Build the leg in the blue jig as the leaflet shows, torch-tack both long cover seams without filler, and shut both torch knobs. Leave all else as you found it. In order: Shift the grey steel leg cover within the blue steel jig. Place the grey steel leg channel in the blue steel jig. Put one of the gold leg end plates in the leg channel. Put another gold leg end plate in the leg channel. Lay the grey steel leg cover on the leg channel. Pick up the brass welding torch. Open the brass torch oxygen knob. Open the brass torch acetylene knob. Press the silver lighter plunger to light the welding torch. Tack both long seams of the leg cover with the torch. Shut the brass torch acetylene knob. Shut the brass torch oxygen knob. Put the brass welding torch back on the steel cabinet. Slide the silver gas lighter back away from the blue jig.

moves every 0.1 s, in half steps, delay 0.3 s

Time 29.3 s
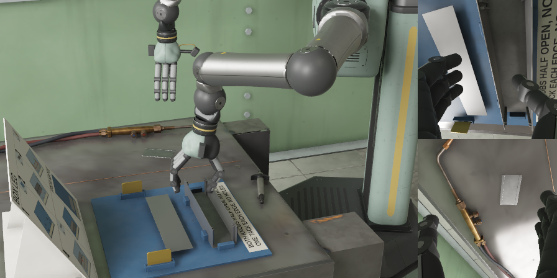C525 R468667710501600500489500401126t500425645i523574647m500574647r477574647e512573765 L485692605482598497598518494067t500543644i523458647m500458647r477458647e550602557

L438500535494552498500
L439502533494554500500
L438500535496556501500
L441500533496554499500
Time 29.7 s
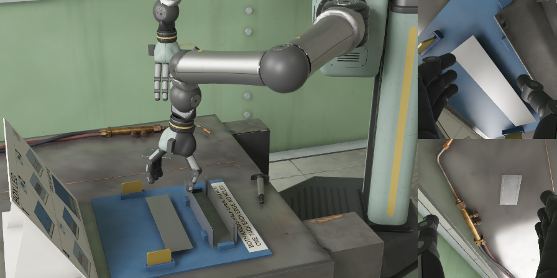C525 R468667710501600500489500401126t500425645i523574647m500574647r477574647e512573765 L472692612483599501588515455079t500549645i523452647m500452647r477452647e537602563

L438500535494554498500e442492550
L438500535494554498500
L439498533494554498500
L446500530496550499500
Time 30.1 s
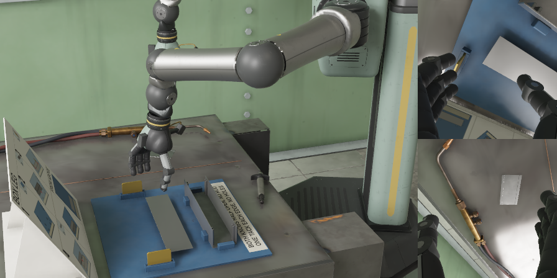C525 R468667710501600500489500401126t500425645i523574647m500574647r477574647e512573765 L458693619485599504562512423079t500549645i523452647m500452647r477452647e525603572

L467498522498532501500
L490496507
hold
hold
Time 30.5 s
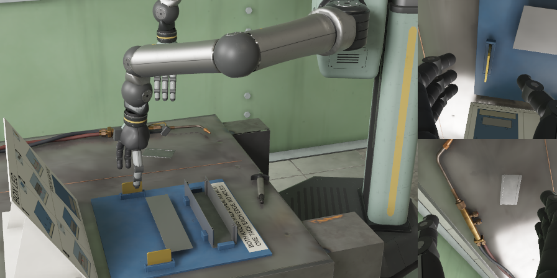C525 R468667710501600500489500401126t500425645i523574647m500574647r477574647e513574765 L445694626488599505529509405079t500549645i523452647m500452647r477452647e514601584

Lt500489500i500490500m500508500r500489500
Lt500476501i500492501m500515501r500491501
Li500484498r500484498
Lt500479500i500481495m500512501r500481495
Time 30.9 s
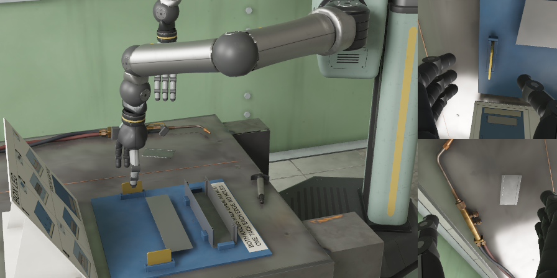C525 R468667710501600500489500401126t500425645i523574647m500574647r477574647e513574765 L444693626487599505527509404079t500549645i523452647m500452647r477452647e513601585

Lt500485499i500481495m500513500r500481495
Li500482493m500513500r500481493
Li500486495m500513499r500486494
Li500489496m500512499r500488495
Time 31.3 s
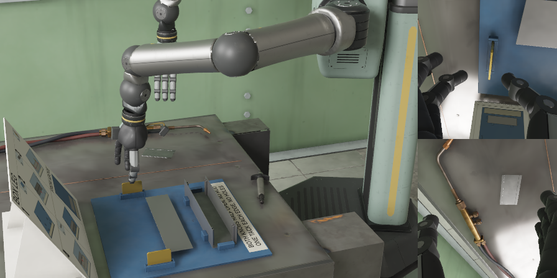C525 R468667710501600500489500401126t500425645i523574647m500574647r477574647e513574765 L444693626487599505527509404040t500526646i523433645m500468648r477433645e513601585

Li500493498r500492497
Li500494498r500494498
Li500494498r500494498
Li500494497r500494497
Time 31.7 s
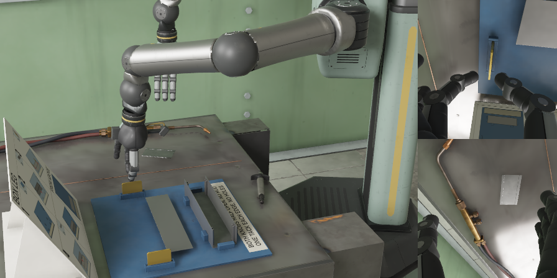C525 R468667710501600500489500401126t500425645i523574647m500574647r477574647e513574765 L444693626487599505527509404019t500519645i523416639m500482647r477415638e513601585

L502500501i500494497r500494497
L502510501i500494497r500494497
L502520501i500495497r500495497
L502522501i500495497r500495497
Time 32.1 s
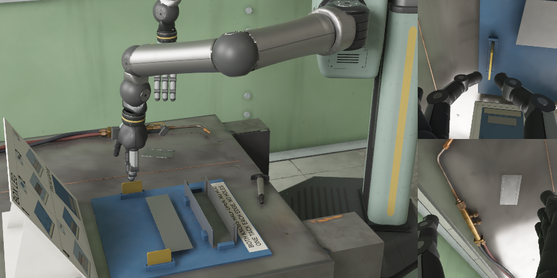C525 R468667710501600500489500401126t500425645i523574647m500574647r477574647e513574765 L444693626487599505527509404015t500518645i523410636m500486647r477408636e513601585

L502522499i500495497r500494496
L502520501r500495496
L502518501i500496497r500497497
L502512501i500496497
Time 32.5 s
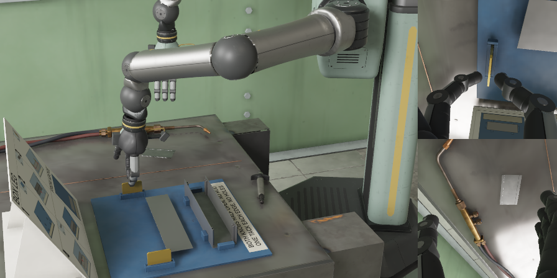C525 R468667710501600500489500401126t500425645i523574647m500574647r477574647e513574765 L444698626487599505528509404015t500518645i523403633m500486647r477401632e513603585

L502502501r500496496
hold
hold
Lt500491500m500510498r500496496
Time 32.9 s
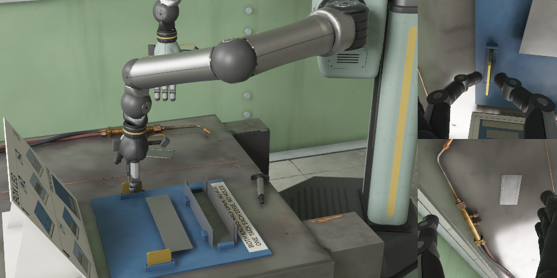C525 R468667710501600500489500401126t500425645i523574647m500574647r477574647e513574765 L444702626487599505527509404015t500518645i523397629m500486647r477400632e512605586

hold
hold
hold
Lt500496499m500504498
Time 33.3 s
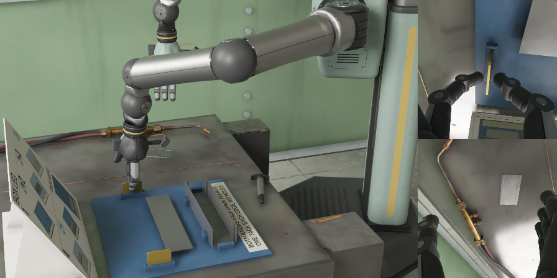C525 R468667710501600500489500401126t500425645i523574647m500574647r477574647e513574765 L444702626487599505527509404008t500515645i523396628m500490646r477398629e512605586

Lt500495499m500506497
Lt500494499m500508496
Lt500493498m500510495
Lt500493498m500512494
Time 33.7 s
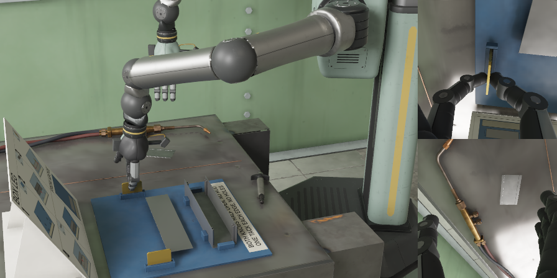C525 R468667710501600500489500401126t500425645i523574647m500574647r477574647e513574765 L444701626487599505527509404000t500511645i523396628m500493645r477398629e512605586

Lt500493497m500513493
hold
hold
L502474501
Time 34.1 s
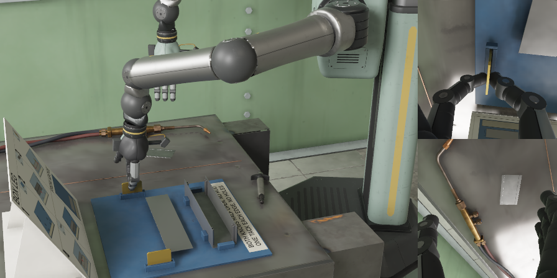C525 R468667710501600500489500401126t500425645i523574647m500574647r477574647e513574765 L444701626487599505527509404000t500510646i523396628m500494645r477398629e512605586

L502450501
L504440501
L512444503
L533454501
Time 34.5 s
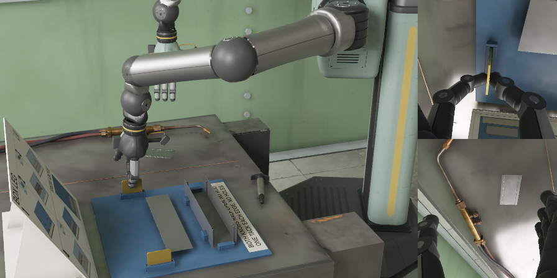C525 R468667710501600500489500401126t500425645i523574647m500574647r477574647e513574765 L444698626487599505528509404000t500510646i523396628m500494645r477398629e513604585

L554466499
L570482501e533490466
L579494501
L581500500
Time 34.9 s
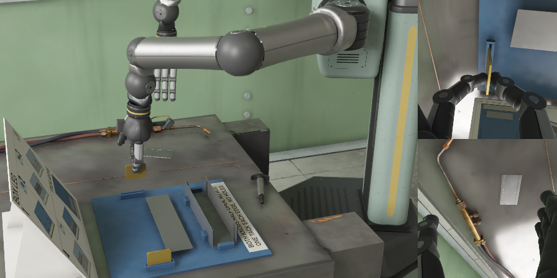C525 R468667710501600500489500401126t500425645i523574647m500574647r477574647e513574765 L449688626487599505527509404000t500510646i523396628m500494644r477398629e515600582

L581502500
L581500500
L581500502
L579500501
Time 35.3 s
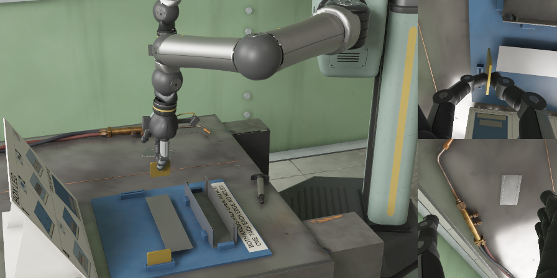C525 R468667710501600500489500401126t500425645i523574647m500574647r477574647e512573765 L466687626487599505527509404000t500510646i523396628m500494644r477398629e524599573

L575500500
L548498501
hold
L502498501
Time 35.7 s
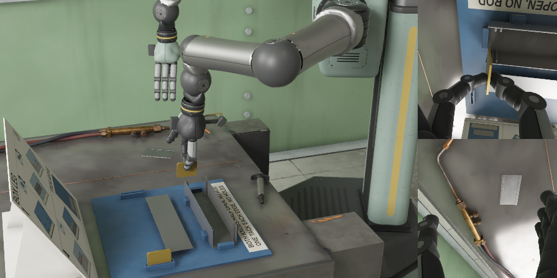C525 R468667710501600500489500401126t500425645i523574647m500574647r477574647e512573765 L484687626487599505528509404000t500510646i523396628m500494644r477398629e533600566

hold
L502498501499500498500
Re501502498 L501504504487498494500e456484529
L498512506476498491500e430476551
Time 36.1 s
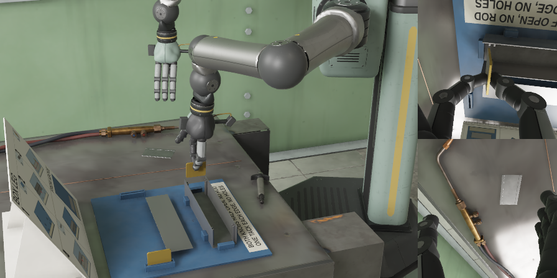C525 R468667710501600500489500401126t500425645i523574647m500574647r477574647e512573765 L488687626487599505527509404000t500510646i523396628m500494644r477398629e536601564

L499514504481498495500e446484543
L501514502e478492519
L502518499e492494508
L502524501e492498508
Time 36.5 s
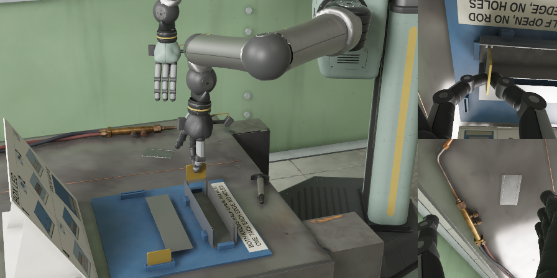C525 R468667710501600500489500401126t500425645i523574647m500574647r477574647e513574765 L487690626492600494528497404000t500510646i523396628m500494644r477397629e528598569

L501528502
L501530502
L502530501
L502528501
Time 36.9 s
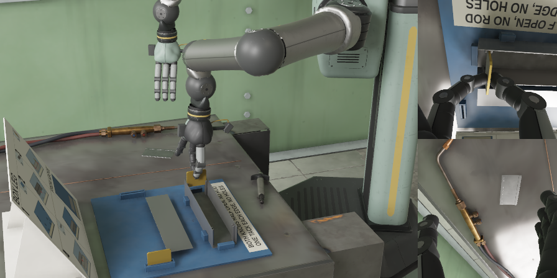C525 R468667710501600500489500401126t500425645i523574647m500574647r477574647e513573765 L487694626492599493529496404000t500510646i523396628m500494644r477397629e525596572

L502516501
hold
hold
hold
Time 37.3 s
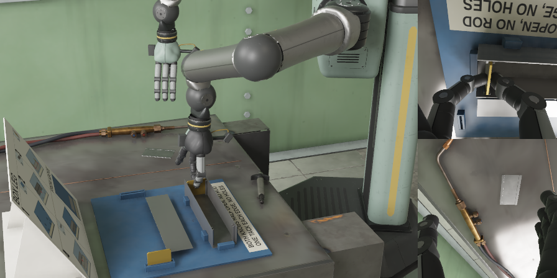C525 R468667710501600500489500401126t500425645i523574647m500574647r477574647e513573765 L488701626492599493529496404000t500510646i523396628m500494644r477397629e524600573

Lt500513500m500489501
Lt500514498m500490500
Lt500512497m500490500r500498498
Lt500507499m500493501
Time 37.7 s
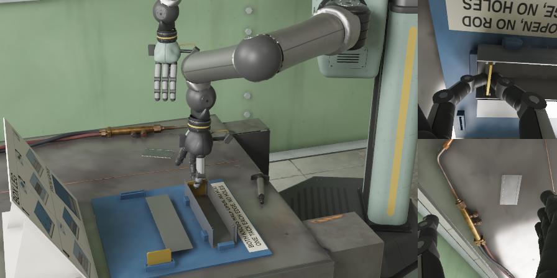C525 R468667710501600500489500401126t500425645i523574647m500574647r477574647e513573765 L487701626492599493529496404000t500510646i523396628m500494644r477397629e524600573

Lt500500501m500498502
Lt500497501m500501502
Lt500496501
hold
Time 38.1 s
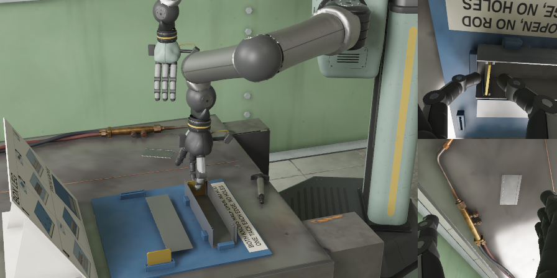C525 R468667710501600500489500401126t500425645i523574647m500574647r477574647e513573765 L487701626492599493529496404021t500522644i523396628m500484645r477397629e524600573

Lt500498500
hold
hold
hold
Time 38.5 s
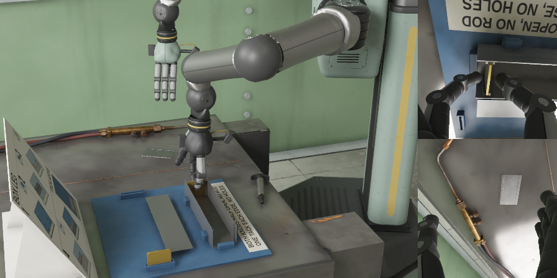C525 R468667710501600500489500401126t500425645i523574647m500574647r477574647e513573765 L487701626492599493529496404016t500519645i523396628m500485646r477397629e524600573

hold
L502476501
L501452498
L494450477
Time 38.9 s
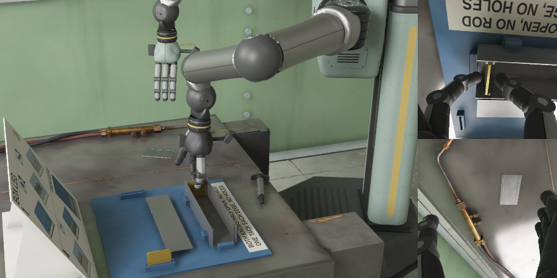C525 R468667710501600500489500401126t500425645i523574647m500574647r477574647e513573765 L487701626492599493529496404015t500519645i523396628m500485646r477397629e524600573

L489464449502502501500
L483480427
L481494414504500501500
L478500409504500501500
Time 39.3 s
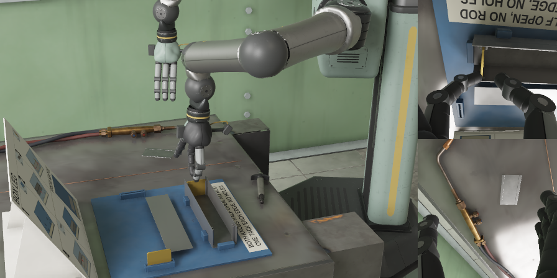C525 R468667710501600500489500401126t500425645i523574647m500574647r477574647e513573765 L486693623492599494529496404015t500519645i523396628m500485646r477397629e527597570

L479502407504500501500
L479500407503500503500
L479500407503500503500
L479500407504500501500
